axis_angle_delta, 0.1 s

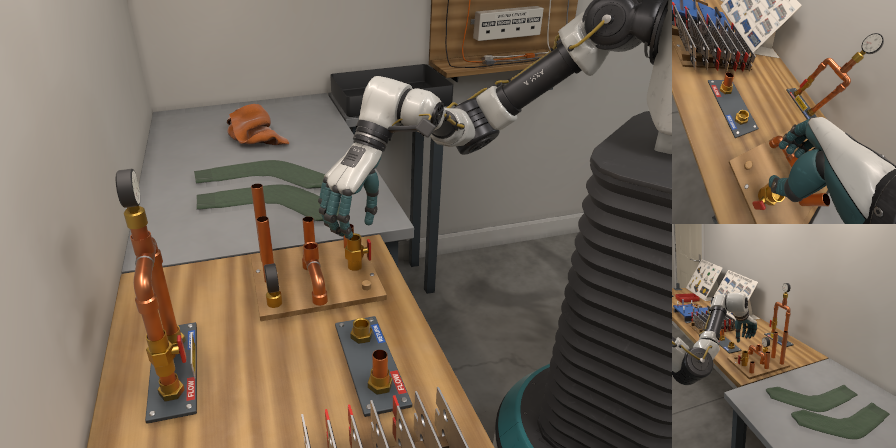R 507 -400 934, 2 6 -100, 100 -5 2, 42, tips 15 18 124, 21 75 125, 4 76 125, -13 76 121, -27 78 110. Base. Camera 1144 163 1447, -62 -60 -52, -68 74 -4

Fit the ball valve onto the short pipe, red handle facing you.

position: -2.4 -2.6 -1.2; rotation: -0.81 0.34 0.47 4.2; gripper: 4.2; thumb: 0.0 0.0 0.0; index: 0.0 -0.1 0.0; middle: 0.0 0.0 0.0; ring: 0.0 -0.1 0.0; little: 0.0 0.0 0.0
base: 0.0 0.0 0.0
